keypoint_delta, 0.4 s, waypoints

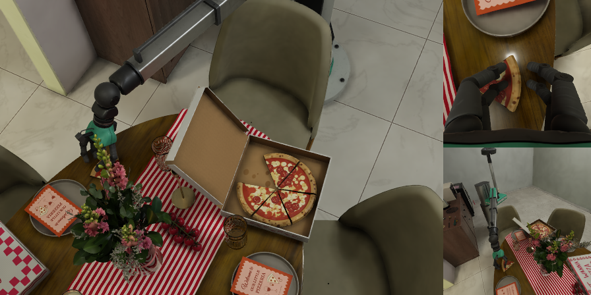R -451 1397 707, -30 86 -42, -75 7 66, 34, tips 18 -25 147, 18 25 147, -18 25 147, -18 -25 147. Camera 1425, -4 88 47, 100 5 0

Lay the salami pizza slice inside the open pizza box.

R499502499497501507508501498t500505500i500495500m500496500r500504500
